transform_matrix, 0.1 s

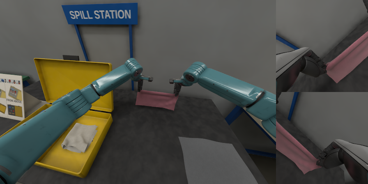R 662 -145 167, 0 0 -100, 100 -1 0, 0, tips 15 40 125, 22 51 126, 4 49 125. L 666 90 167, 0 0 -100, -100 1 0, 0, tips 13 -41 124, 21 -46 124, 6 -47 124. Base. Camera 164 15 529, 79 14 -60, 17 -99 0
right matrix: 0.014 1.000 0.001 0.662 1.000 -0.014 -0.001 -0.145 -0.001 0.001 -1.000 0.167; gripper: 0.000; thumb: 0.015 0.040 0.125; index: 0.022 0.051 0.126; middle: 0.004 0.049 0.125
left matrix: -0.007 -1.000 0.003 0.666 -1.000 0.007 0.003 0.090 -0.003 -0.003 -1.000 0.167; gripper: 0.000; thumb: 0.013 -0.041 0.124; index: 0.021 -0.046 0.124; middle: 0.006 -0.047 0.124
base: 0.000 0.000 0.000

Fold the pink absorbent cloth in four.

right matrix: 0.014 1.000 -0.002 0.660 1.000 -0.014 -0.003 -0.145 -0.003 -0.002 -1.000 0.172; thumb: 0.019 0.074 0.107; index: 0.019 0.028 0.114; middle: 0.005 0.038 0.119
left matrix: -0.008 -1.000 0.001 0.663 -1.000 0.008 0.004 0.091 -0.004 -0.001 -1.000 0.172; thumb: 0.019 -0.074 0.108; index: 0.018 -0.026 0.113; middle: 0.005 -0.039 0.119
